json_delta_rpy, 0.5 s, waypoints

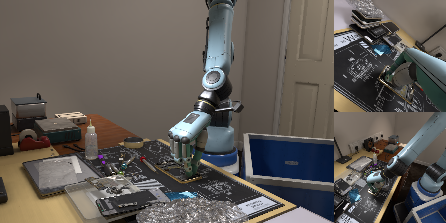R 286 499 22, -2 4 -100, 59 80 2, 0, tips 18 48 148, 20 62 149, 7 52 81, -12 49 72, -25 48 65. Camera 180 1314 361, 21 -96 -21, -98 -21 2

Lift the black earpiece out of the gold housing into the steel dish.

{"arm": {"position": {"x": 2.4, "y": -3.5, "z": -1.1}, "thumb": {"thumb_x": 0.1, "thumb_y": 4.1, "thumb_z": -1.0}, "index": {"index_x": 1.0, "index_y": -2.0, "index_z": -1.0}, "middle": {"middle_x": 0.0, "middle_y": 0.0, "middle_z": 0.1}, "ring": {"ring_x": -0.1, "ring_y": 0.0, "ring_z": 0.0}, "little": {"little_x": 0.5, "little_y": 0.0, "little_z": -0.2}}}
